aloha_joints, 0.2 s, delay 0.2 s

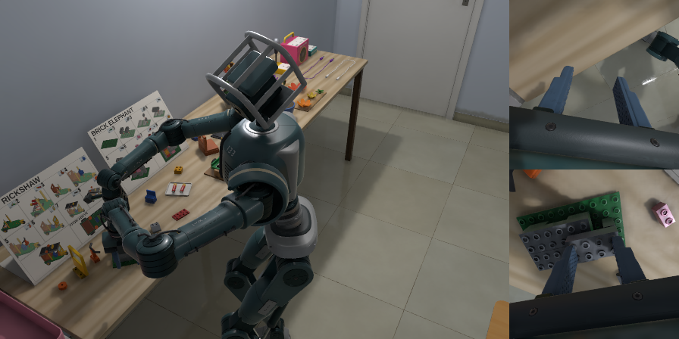R joints 76 7 -88 63 -103 84 -139, 533 -8 83, 1 0 -100, 28 -96 0, 44. L joints 93 46 -104 104 89 -79 -16, 448 204 130, -1 2 -100, -96 -27 0, 50. Torso joints 401. Base. Camera 36 1194 1194, 1 -81 -59, -100 0 -2
[1.620, 0.802, -1.822, 1.821, 1.550, -1.374, -0.284, 0.45, 1.333, 0.121, -1.531, 1.108, -1.795, 1.471, -2.432, 0.40, 0.401, 0.000, 0.000, 0.000]

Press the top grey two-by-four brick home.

[1.619, 0.800, -1.822, 1.816, 1.551, -1.374, -0.288, 0.45, 1.314, 0.113, -1.542, 1.086, -1.805, 1.449, -2.442, 0.40, 0.401, 0.000, 0.000, 0.000]
